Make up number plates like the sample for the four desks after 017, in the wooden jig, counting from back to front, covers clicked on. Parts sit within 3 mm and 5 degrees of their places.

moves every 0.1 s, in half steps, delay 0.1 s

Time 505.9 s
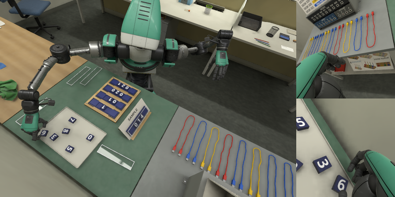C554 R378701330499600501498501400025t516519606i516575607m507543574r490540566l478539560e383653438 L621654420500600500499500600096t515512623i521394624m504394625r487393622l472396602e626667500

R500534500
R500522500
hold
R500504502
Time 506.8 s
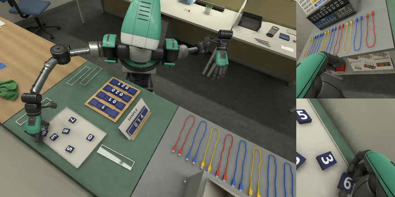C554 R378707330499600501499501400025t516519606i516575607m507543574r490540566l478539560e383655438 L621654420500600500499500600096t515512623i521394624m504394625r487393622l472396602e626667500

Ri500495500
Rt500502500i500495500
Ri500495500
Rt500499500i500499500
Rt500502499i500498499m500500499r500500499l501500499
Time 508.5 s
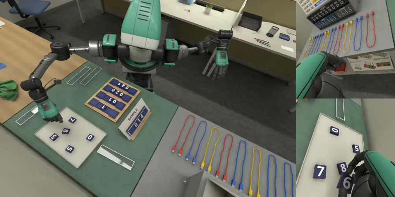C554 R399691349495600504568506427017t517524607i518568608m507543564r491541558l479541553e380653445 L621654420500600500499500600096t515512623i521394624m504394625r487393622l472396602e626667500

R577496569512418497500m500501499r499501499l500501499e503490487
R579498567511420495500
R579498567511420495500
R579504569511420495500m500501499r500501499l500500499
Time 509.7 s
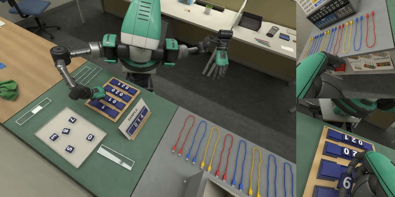C554 R444695389490598515569496572018t518524607i518568608m507545562r490543556l478542551e387651430 L621654420500600500499500600096t515512623i521394624m504394625r487393622l472396602e626667500

R537528534509462494500e519500470
R521522519505478497500
R510510508
hold
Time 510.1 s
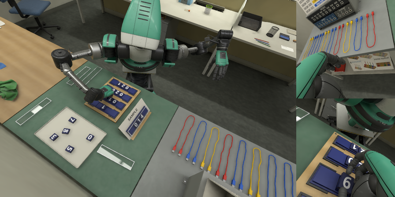C554 R451700395490598517550490586018t518524607i518568608m507545562r490543556l478542551e391652424 L621653420500600500499500600096t515512623i521394624m504394625r487393622l472396602e626667500

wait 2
R500502500
R500506500
R500510500502498501500
R500510498
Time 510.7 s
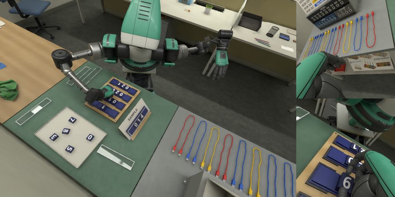C554 R451700395490598517550490586018t518524607i518568608m507545562r490543556l478542551e391652423 L621654420500600500499500600096t515512623i521394624m504394625r487393622l472396602e625667500

R501506496498500500500
R503504495493500498500
R500506500482500494500
R499510504471500493500
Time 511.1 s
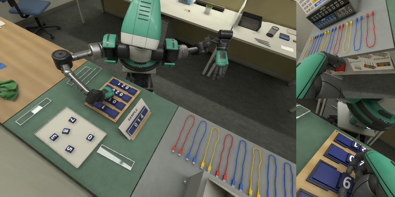C554 R452702394490598516549491587018t518524607i518568608m507545562r490543556l478542551e391652423 L621654420500600500499500600096t515512623i521394624m504394625r487393622l472396602e625667500

R497506505476500494500
hold
R500500500
hold
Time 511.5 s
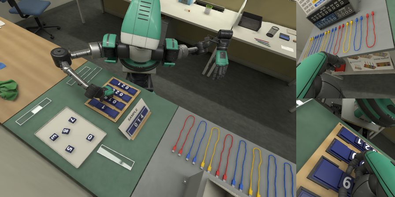C554 R451703394494600502549501587018t518524607i518568609m507545562r490543556l478542551e388653428 L621653420500600500499500600096t515512623i521394624m504394625r487393622l472396602e625667500

hold
hold
hold
R499502502
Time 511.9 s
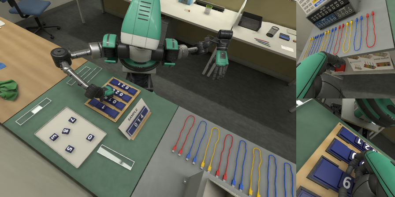C554 R452703394494600503549501587018t518524607i518568609m507545562r490543556l478542551e388653428 L621654420500600500499500600096t515512623i521394624m504394625r487393622l472396602e625667500

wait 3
Rt500504499i500495498
Rt500500501i500499500
Rt500499500i500501500
Rt500498500i500502500
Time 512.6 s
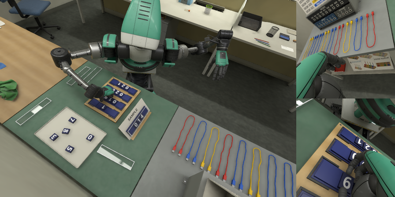C554 R451703395494600503549501587018t518524607i518568609m507545562r490543556l478542551e388653428 L621654420500600500499500600096t515512623i521394624m504394625r487393622l472396602e625667500

Rt500497500i500503500
Rt500496500i500504500
Rt499496500i499505500m500499504r500500503l500499503
Rt499498499i499504499m500498507r500499504
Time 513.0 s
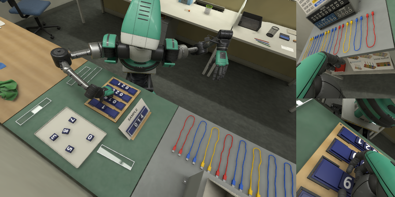C554 R451704395494600503549501587024t518520607i518572609m507545562r490543556l478542551e388653428 L621654420500600500499500600096t515512623i521394624m504394625r487393622l472396602e625667500

Ri499502499m500499508r500498507l501498506
Rm500500506
R500488500m500500505r500500504l500500503
R498470500r500500502l500500502
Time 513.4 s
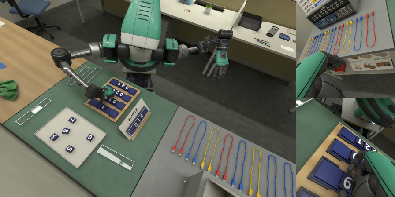C554 R451704395494600503549501587025t517519606i516575608m507544571r490541563l479539557e388653428 L621654420500600500499500600096t515512623i521394624m504394625r487393622l472396602e625667500

R488456486500508500500r500500502
R469452460498522500500
R448460433498538500500l501500501e496486509
R430472410498550500500r500499501
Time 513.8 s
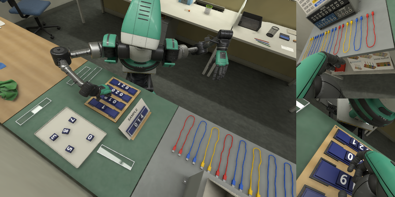C554 R448695390494600503557501582025t517519606i516575608m507543574r490541565l478539558e387652429 L621654420500600500499500600096t515512623i521394624m504394625r487393622l472396602e625667500

R419484399498558500500m500500501
R416492393496560501500r500500501
R416498393496560499500
R418504393494560500500e513496478
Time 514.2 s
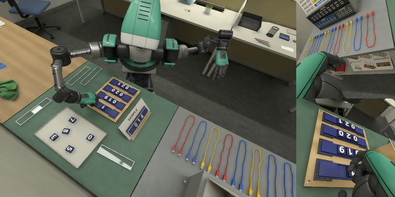C554 R432692370495600503584502554025t517519606i516575608m507543574r490540566l479539559e387651429 L621654420500600500499500600096t515512623i521394624m504394625r487393622l472396602e625667500

R418510393494560500500e519496468
R417516391494560501500e526496465
R422524400496556499500
R430530410496550499500
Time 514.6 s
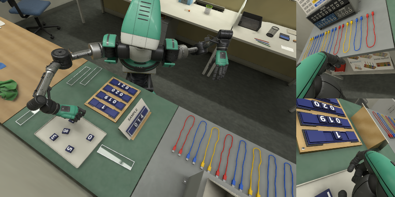C554 R416694348498600502599502516025t517519606i516575608m507543574r490540566l479540559e391650423 L621653420500600500499500600096t515512623i521394624m504394625r487393622l472396602e626667500

R445530429496540499500
R463528451496528501500
R479520472497516503500
hold
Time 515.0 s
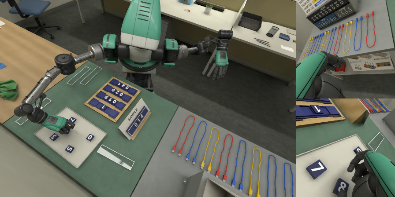C554 R406700336499600501600501491025t517519606i516575608m507543574r490540566l479540559e398653415 L621654420500600500499500600096t515512623i521394624m504394625r487393622l472396602e626667500

R499502496
hold
hold
hold
